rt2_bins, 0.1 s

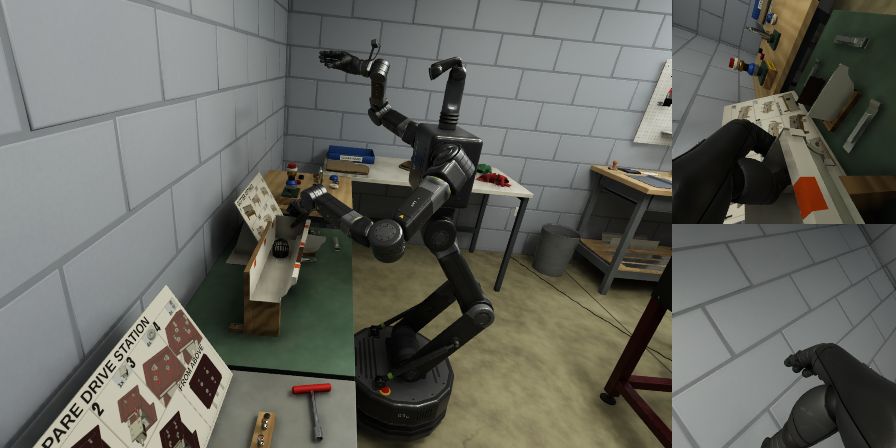R 452 -296 776, 94 30 -15, 34 -87 35, 96, tips 15 -12 123, 21 106 124, 4 106 125, -13 107 122, -28 104 102. L 513 83 201, 50 -8 -86, 3 100 -8, 0, tips 17 -51 120, 24 -62 128, 7 -62 128, -10 -43 56, -22 -42 51. Base. Camera 372 1330 772, -1 -92 -40, -100 -2 9

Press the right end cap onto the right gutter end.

0 128 128 128 128 128 128 0 128 128 128 128 128 128 128 128 128 128 128 128 128 128 128 128 125 128 126 127 127 255 128 128 128 128 128 128 128 128 128 128 128 128 128 128 128 128 128 128
